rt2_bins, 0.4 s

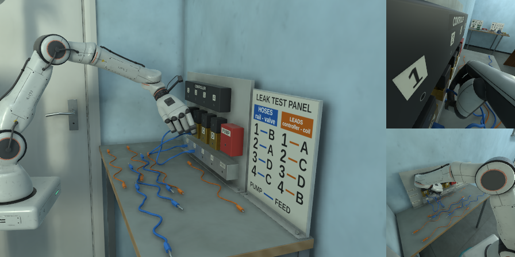R 710 204 123, 45 11 -89, 24 -97 0, 0, tips 23 55 155, 26 81 157, 9 64 89, -14 61 79, -32 60 72. Base. Camera 545 -1131 436, 12 97 -21, 99 -12 2

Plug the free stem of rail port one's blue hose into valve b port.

0 129 128 128 128 128 128 246 128 122 128 127 133 128 128 127 130 128 127 130 128 127 130 128 128 128
